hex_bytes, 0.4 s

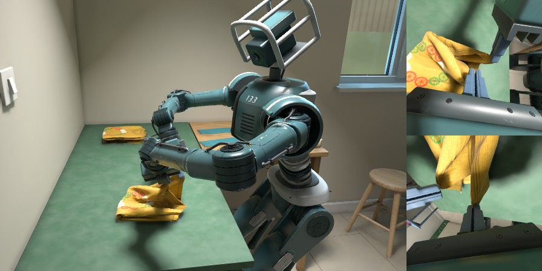R -63 514 1069, 33 86 -38, -10 44 89, 3. L -107 502 1000, 10 74 66, 97 -23 11, 2. Base. Camera 616, 1 33 95, 100 -3 0

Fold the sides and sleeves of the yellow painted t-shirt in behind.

7EC7DE7DF81F7F57FAF86800800800800800800F92800800800
